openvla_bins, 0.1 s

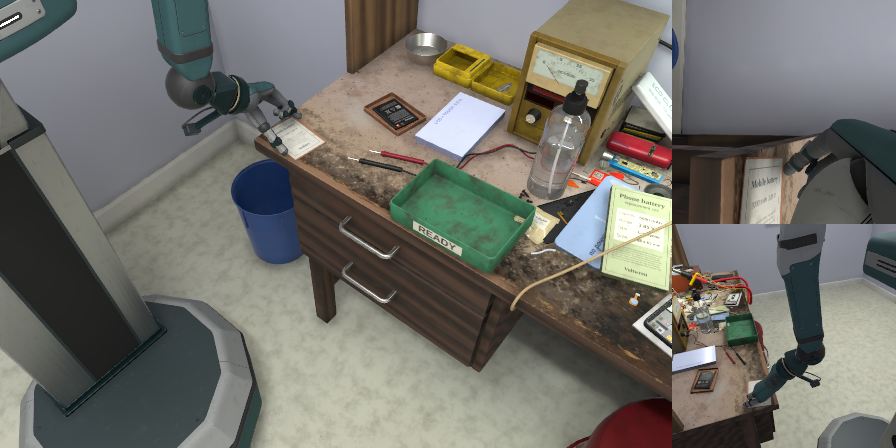R -88 -182 1042, 64 57 52, 18 -76 62, 65, tips 16 -11 123, 15 94 127, 6 44 74. Camera 685, -5 -65 -76

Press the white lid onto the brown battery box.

128 127 126 129 127 135 158 128 130 128 128 128 128 128 128 128
